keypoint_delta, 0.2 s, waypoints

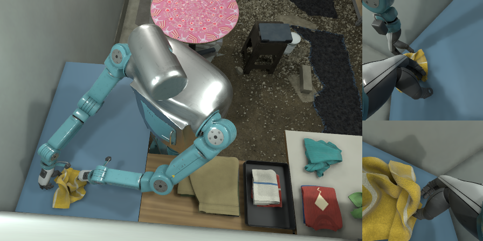R -611 1193 190, 1 100 2, -59 2 -81, 44, tips 15 17 125, 21 76 126, 4 76 125. L -429 1192 203, -2 100 0, 100 2 -6, 40, tips 15 -19 124, 21 -74 125, 4 -75 125. Base. Camera 1213, 2 92 40, 100 -2 0

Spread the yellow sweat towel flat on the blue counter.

R500504500497500496503500504t500499500m500500500 L500503500505500500496500500t500500500i500501500m500500500
